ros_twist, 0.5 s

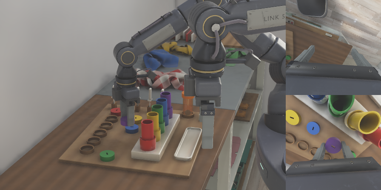R 585 -151 97, 1 0 -100, -47 88 0, 46. L 361 381 325, 0 0 -100, 0 100 0, 110. Base. Camera 415 1267 758, 8 -92 -37, -100 -7 -2

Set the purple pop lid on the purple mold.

right_twist: {linear: {x: -0.104, y: -0.167, z: 0.108}, angular: {x: 0.00, y: 0.00, z: 0.00}}
right_gripper: {position: 0.041}
left_twist: {linear: {x: 0.000, y: -0.001, z: 0.000}, angular: {x: 0.00, y: 0.00, z: 0.00}}
left_gripper: {position: 0.110}
cmd_vel: {linear: {x: 0.000, y: 0.000}, angular: {z: 0.000}}
